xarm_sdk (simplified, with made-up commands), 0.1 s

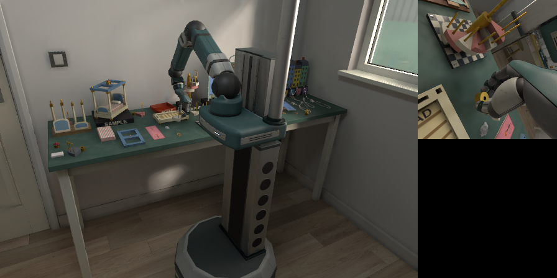R 52 -458 871, 23 -4 -97, -29 95 -11, 18, tips 15 29 124, 21 62 125, 4 62 126. Base. Camera 669 955 1479, -44 -78 -45, -88 48 3
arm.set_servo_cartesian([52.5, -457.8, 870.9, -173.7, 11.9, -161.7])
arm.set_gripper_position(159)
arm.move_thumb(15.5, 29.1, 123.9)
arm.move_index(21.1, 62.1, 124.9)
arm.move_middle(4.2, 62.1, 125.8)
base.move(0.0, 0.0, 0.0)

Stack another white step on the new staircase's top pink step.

arm.set_servo_cartesian([94.1, -462.1, 893.8, -173.7, 11.9, -156.7])
arm.set_gripper_position(27)
arm.move_thumb(16.5, 49.2, 117.9)
arm.move_index(20.1, 50.1, 120.8)
arm.move_middle(4.2, 53.1, 121.8)
